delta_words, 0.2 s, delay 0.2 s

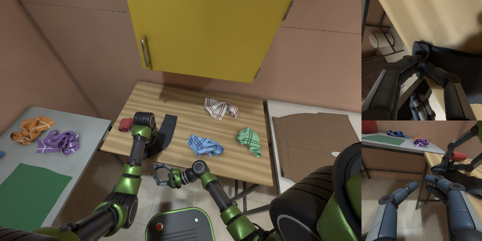R -129 795 246, -92 21 34, 29 -26 92, 14, tips 0 -16 145, 12 15 147, -12 15 147. L -202 784 366, -41 86 -30, 69 51 51, 0, tips 0 6 143, 12 -8 146, -12 -7 145. Base. Head -9 54. Camera 1595, 0 81 58, 100 0 0

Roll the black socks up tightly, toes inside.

R right 0t500499501i500500500m500499500 L right 2 away 1 tipaway 10 tipright 14 open 7t500508502i500495501m500494501 B500500500 E500500
